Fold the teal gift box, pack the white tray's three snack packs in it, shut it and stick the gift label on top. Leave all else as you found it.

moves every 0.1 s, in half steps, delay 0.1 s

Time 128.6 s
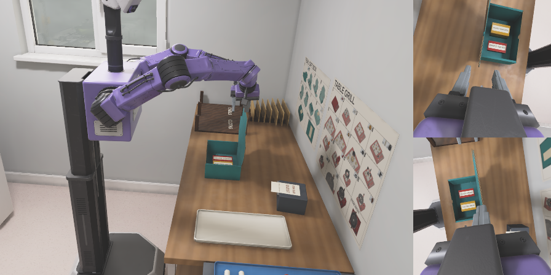C526 R551631590512588546599489495000e478573514 L552657651499584446400502504050e471597695

hold
hold
hold
hold
R500512500
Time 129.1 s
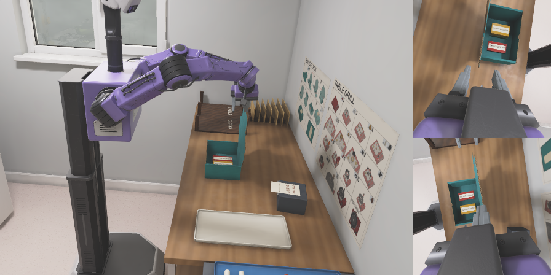C526 R551632592513588546599488495000e479573515 L552657651499584446400502504050e471597695

R499524499
R499528499
R497522500
R494516500
R492514500
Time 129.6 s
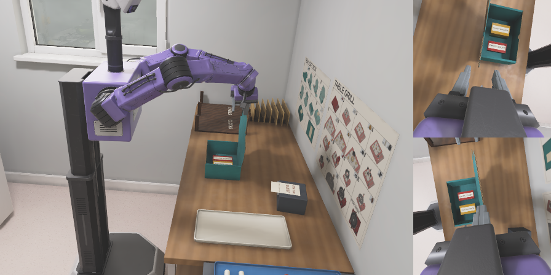C526 R551635592513588546599488495000e479574515 L552657651499584446400502504050e471597695

R489518500
R486520501
R483522501
R480524501
R472528501
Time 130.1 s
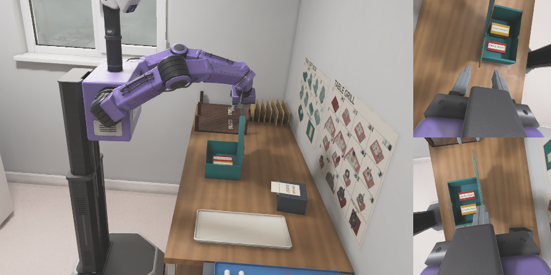C526 R548636592514587547599487495000e478572513 L552657651499584446400502504050e471597695

R466534501
R458540502
R452548502
R452562502
R458572502
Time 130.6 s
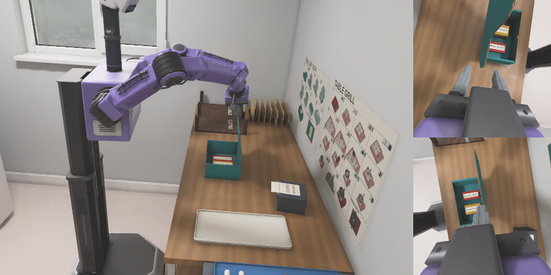C526 R539638593515587547599486495000e474569510 L551657651500584446400502504050e471597695

R469574501
R480566501
R486558501
R494550500
R500540500
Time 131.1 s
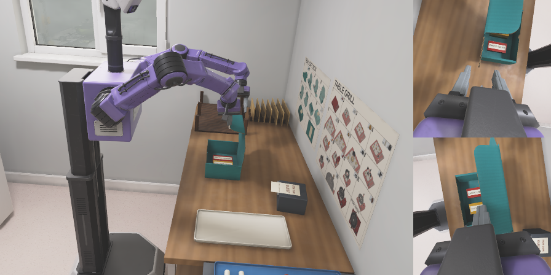C526 R534650593513588547599488495000e475570510 L552657651499584446400502504050e471597695

R506528500
R504518498
hold
R500504500
hold
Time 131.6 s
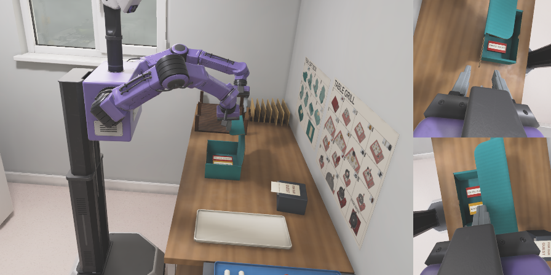C526 R534655593513588546599488495000e477572510 L552657651499584446400502504050e471597695

hold
hold
R484496499
R467488500
R453476495
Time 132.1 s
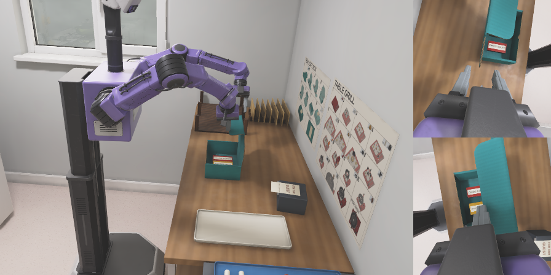C526 R533655593513588546599488495000e476571510 L552657651499584446400502504050e471597695

R453468484500500500510
R470470447500500500508e467484445
R488476410
R505484379499500501506
R512486366499498501513
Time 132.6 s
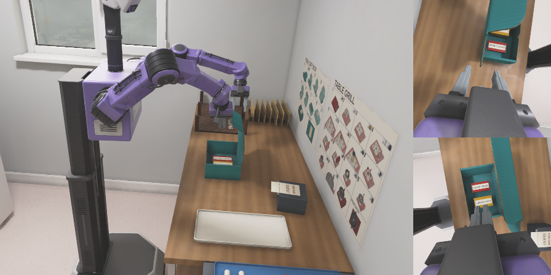C526 R526649584513588546599488495010e470567503 L552657651499584445400502504050e471597695

R516490365
R520494372501498501516
R544514396504500504500
R572534425509500508515
R597554456513500512500
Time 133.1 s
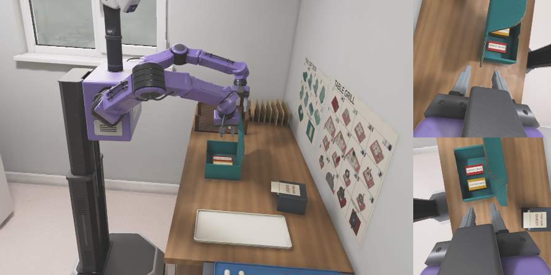C526 R531648559512587548599489495048e462572484 L552657651499584446400502504050e471597695

R604562479515500514500
R578548493
hold
hold
R500498500501500499500
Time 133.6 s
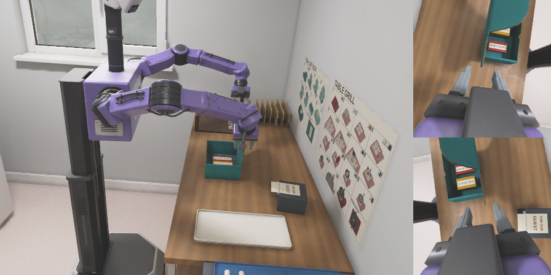C526 R547658555505584554600497495050e473585487 L552657651499584446400502504050e471597695

hold
hold
R503502500
R503514508499500501496 L500514492500500500496
R507536522 L500538476
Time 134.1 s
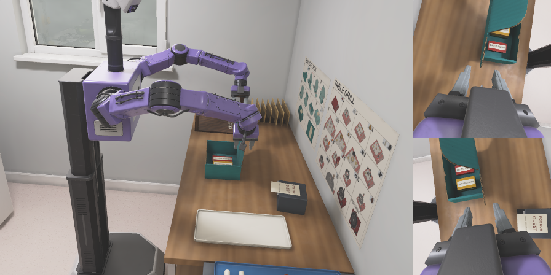C526 R547658555506584554600496495050e474585487 L552658651499584446400502504046e471597695

R507556537500498503490 L500558462499500499494
R509566541 L501568457e512530492
R509560538501500501486 L503562462499500499486
R504548531 L502548469
R499530521500500500483 L498532479501500499483
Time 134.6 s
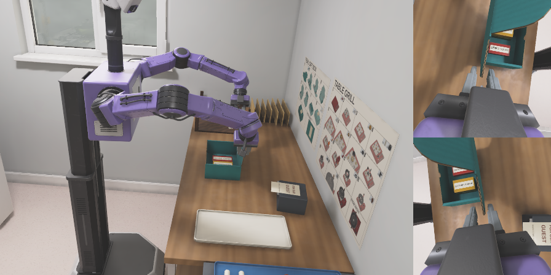C526 R549669562504584554600498496026e479590492 L552669644499584445400502504026e473601693

R498516511
hold
hold
R500502500499500499492 L500502500500500500492
R500500500
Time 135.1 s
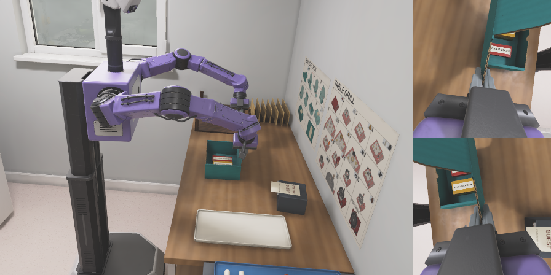C526 R548671564504584554600498496006e481591494 L552671642500584445400503504006e474603692

R499500501500500500500 L500500500
hold
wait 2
Le501492496
Le505480488
Le508466480
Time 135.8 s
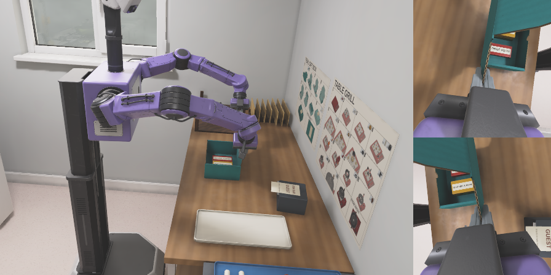C526 R548671564504584554600498496006e481591494 L552671642500584445400503505006e474602692

R500500500 Le509458473
Le511452464
Le510454463
Le510460463
Re501484514
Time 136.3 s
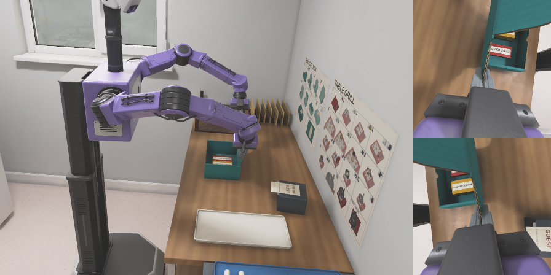C526 R548671564504584554600498496006e481591494 L552671642500583445400503505006e475595687

Re501464531
Re502450548
Re501446558
Re501446566
R500502500e500450571
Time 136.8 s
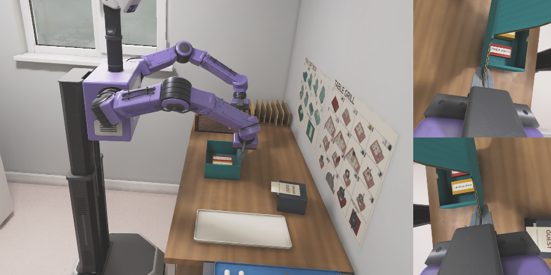C526 R548671564504583555600498496006e481585500 L552671642500583445400503504006e476592684

Re500454576
Re499460581
Re498466585
Re497470589
R500502500494502500500e495476588 L500500500501498501500
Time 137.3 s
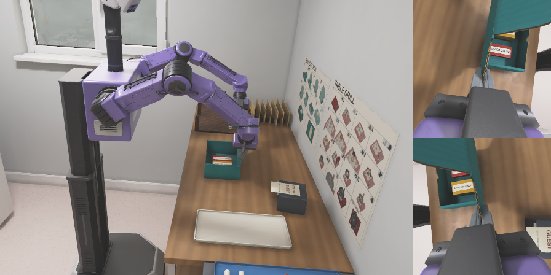C526 R548671564504583556600498496006e481576517 L552671642500583445400503504006e476592684

R496502499496514499500e487472561 L494500500501486501500
R489502500497530500500 L487502499500470500500
R479502505499552499500 L479502497500448497500
R471502508500570497500 L470502494498430496500
R467502513501582496500 L467502489498418496500
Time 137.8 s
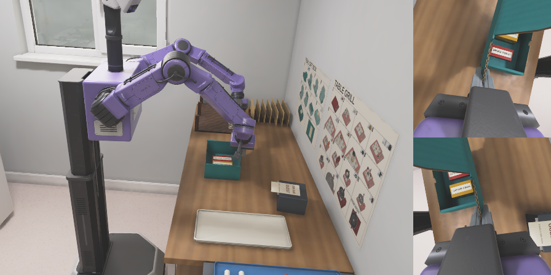C526 R547671564512583554598497482006e478570523 L551671642508583445400503491006e473588687

R465504517503588494500 L464504483497412494500
R464506521503586494500 L464504480495412493500
R461510524504584493500e501524395 L464506477494414492500
R463510526505584491500 L468506473491416492500
R469508528509586490500 L470508470490414491500
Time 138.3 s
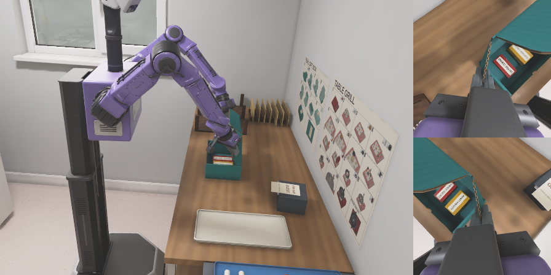C526 R540672568548580535566493425006e472566510 L543672639546580460428507431006e462569684

R473508532514586485500 L473510470487412488500e512462419
R477510536516584482500 L475514471485414484500
R477514536517578475500 L474516476484422479500
R479516535517570470500 L475518477482430475500
R476520526515552463500 L474522481485448467500
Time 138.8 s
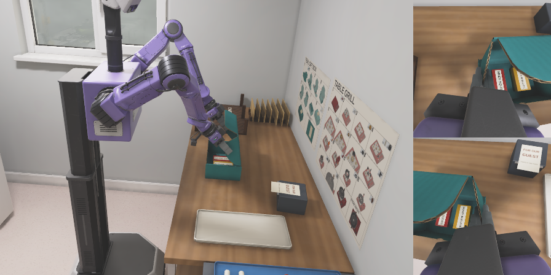C526 R535674572568573508517495402006e479573514 L538674634569571485475504403006e465565672

R475526518511534456500 L474526487488466459500
R474532511506518449500 L473530494492482452500
R475536507502508445500e514558627 L474534498495492446500
R478538507501502443500e512576620 L476536500495496446500
R479538505499500445500e511594606 L479538499496498448500
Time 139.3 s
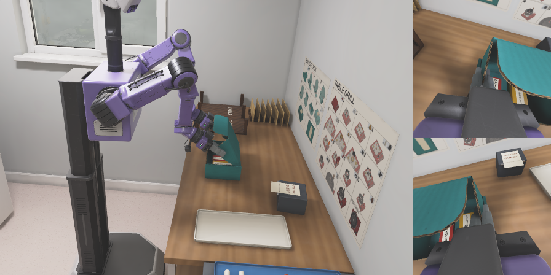C526 R530679576587549493491501400006e483580537 L533679631588548499500498400006e476575663

R483534504499498450500e508594586 L483534498498500452500e549598409
R486530503500498459500e504586566 L487528499500502462500e534588425
R490520502499498472500e500562544 L492518500500502473500e521564451
Re500536524
hold
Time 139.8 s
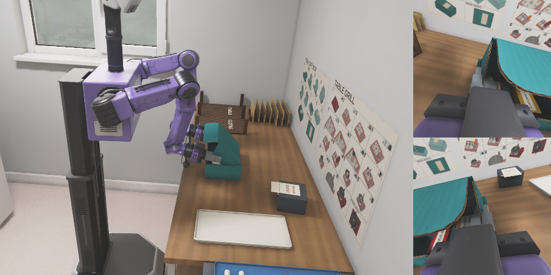C526 R527686576598518493493502400006e485598554 L530686631599517497498497400006e486595645

R497502503 L500500500501498499500
L500500500
hold
hold
hold
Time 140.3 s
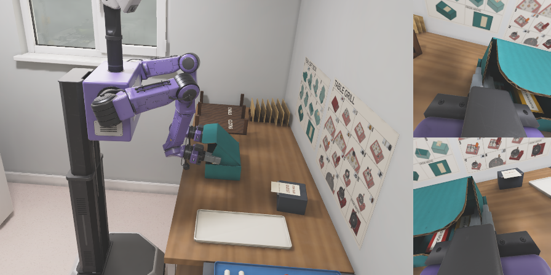C526 R527686576598517493493502400006e485598554 L530686631599515497498497400006e486595644

hold
hold
L501500499
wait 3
L500500500500500500510
L494498500500500500514
L477496501
L458492502
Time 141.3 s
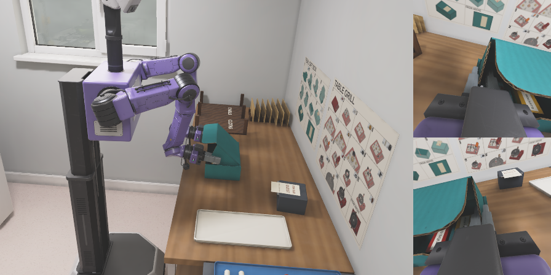C526 R527686576598517493493502400006e485598554 L530686631599515498498497400020e486596644

L436490501
L425486507500500503496
L432476538496504519500
L449466567493510537494
L478462580487516553500e435352636
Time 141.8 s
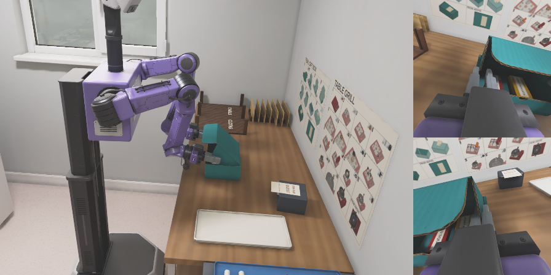C526 R527686576598517494493502400006e485598554 L518684633598518497497497400016e485593640

L502462575483518563500e400334614
L529466546481520567500e382340560
L554470506482520573500e386368514
L573470474485518573497e407408507
L579472459487516570500e435452546
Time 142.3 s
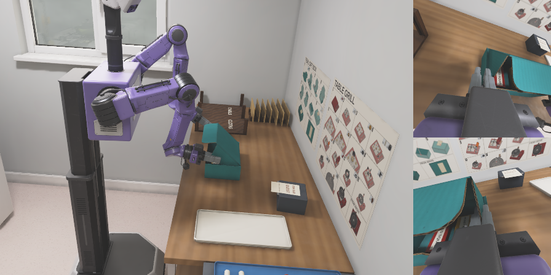C526 R527686577598517494493502400006e485598554 L520677644582554480488483402010e468564658

L577474454490514564500
L576476456491514560495
L578474457490514558500e512612688
L580470457487516561500e541630636
L571476438484516561500e567618548
